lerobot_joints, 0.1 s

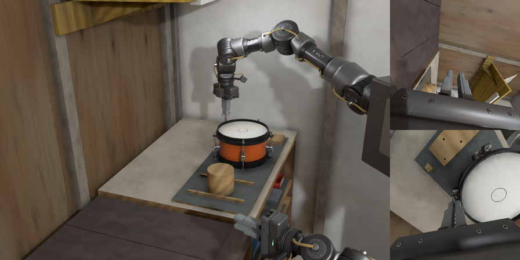R joints -20 114 -15 64 -66 36 55, 314 -791 174, 0 0 -100, -31 95 0, 4. L joints 45 24 -53 100 -17 -9 142, 618 -36 189, 51 -86 -2, 1 -1 100, 14. Torso joints 690. Camera 1016 764 821, -31 -87 -39, -94 35 -3
{"right_j1.pos": -19.7, "right_j2.pos": 114.2, "right_j3.pos": -15.3, "right_j4.pos": 64.3, "right_j5.pos": -65.9, "right_j6.pos": 35.8, "right_j7.pos": 55.3, "right_grip.pos": 4, "left_j1.pos": 44.9, "left_j2.pos": 23.7, "left_j3.pos": -53.2, "left_j4.pos": 99.7, "left_j5.pos": -16.7, "left_j6.pos": -8.8, "left_j7.pos": 142.4, "left_grip.pos": 12, "t1.pos": 690.2}

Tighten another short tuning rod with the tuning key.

{"right_j1.pos": -19.2, "right_j2.pos": 115.2, "right_j3.pos": -15.8, "right_j4.pos": 64.0, "right_j5.pos": -66.6, "right_j6.pos": 37.0, "right_j7.pos": 54.2, "right_grip.pos": 0, "left_j1.pos": 44.9, "left_j2.pos": 23.8, "left_j3.pos": -53.2, "left_j4.pos": 99.7, "left_j5.pos": -16.7, "left_j6.pos": -8.7, "left_j7.pos": 142.5, "left_grip.pos": 12, "t1.pos": 690.2}
